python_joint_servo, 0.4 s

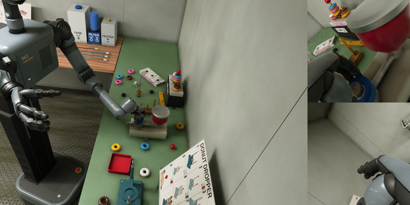R joints -15 69 49 144 -143 66 -42, 488 -322 663, 93 37 -3, 37 -93 1, 96, tips 17 -13 122, 29 106 123, 6 107 125, -18 107 121. L joints 20 11 -26 73 -16 -97 110, 561 261 102, 2 -1 -100, -11 -99 1, 51, tips 16 -14 124, 27 -81 124, 6 -81 124, -13 -41 62. Torso joints 833. Base. Camera 912 -717 1171, -20 73 -66, 92 36 12
right.servo_j([-0.268, 1.208, 0.859, 2.511, -2.503, 1.146, -0.727])
right.gripper.move(0.096)
right.move_thumb(0.017, -0.013, 0.122)
right.move_index(0.029, 0.106, 0.123)
right.move_middle(0.006, 0.107, 0.125)
right.move_ring(-0.018, 0.107, 0.121)
left.servo_j([0.342, 0.199, -0.458, 1.279, -0.278, -1.701, 1.917])
left.gripper.move(0.051)
left.move_thumb(0.016, -0.014, 0.124)
left.move_index(0.027, -0.081, 0.124)
left.move_middle(0.006, -0.081, 0.124)
left.move_ring(-0.013, -0.041, 0.062)
torso.move(0.833)
base.move(0.000, 0.000, 0.000)

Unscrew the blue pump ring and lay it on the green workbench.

right.servo_j([-0.267, 1.208, 0.861, 2.514, -2.503, 1.148, -0.727])
left.servo_j([0.590, 0.047, -0.237, 0.891, -0.211, -1.912, 2.401])
left.gripper.move(0.038)
left.move_thumb(0.016, -0.016, 0.124)
left.move_index(0.027, -0.080, 0.124)
